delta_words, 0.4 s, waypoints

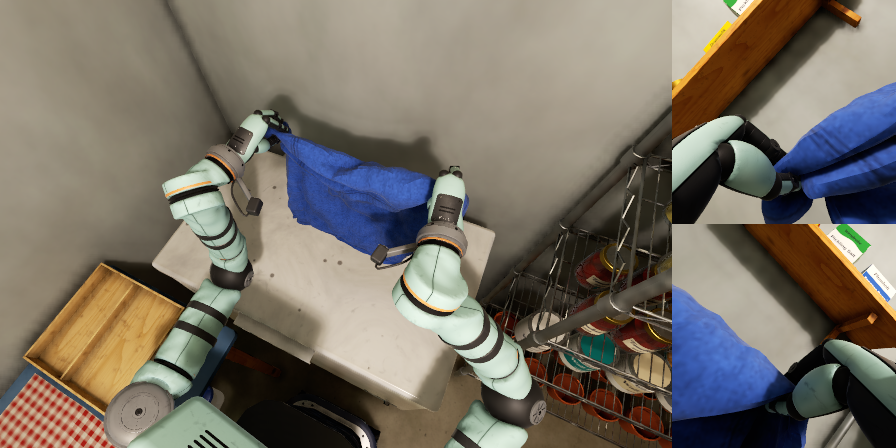R 138 471 323, 27 65 71, 23 -76 60, 0, tips 13 32 106, 17 41 105, 7 41 106. L -139 471 455, 40 65 65, -34 76 -55, 0, tips 11 -30 105, 18 -41 105, 4 -42 106. Base. Camera 966, -7 88 48, 100 8 0

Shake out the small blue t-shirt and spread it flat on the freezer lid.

R right 28 down 23 away 57 tipaway 1t503524490i499487494m498491495 L right 29 down 23 away 56 tipaway 0 open 1t504475490i498515493m500508496 B500500500
